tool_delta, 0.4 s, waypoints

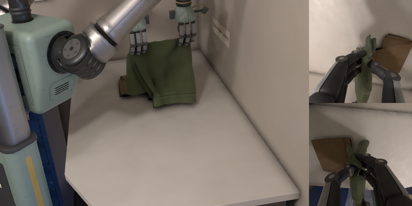R 79 540 1501, -1 100 2, 30 2 -96, 3, tips 0 -15 143, 23 -3 143, 0 6 147, -23 -3 145. L -106 544 1444, 0 100 -3, -28 3 96, 6, tips 0 23 143, 23 5 144, 0 -1 147, -23 4 144. Base. Camera 815, -4 47 88, 100 8 0

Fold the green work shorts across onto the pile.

R504520498500500504497t500519491i500496498m500487494r500491495 L496486500499499503494t500482493i500506496m500513494r500506497 B500500519
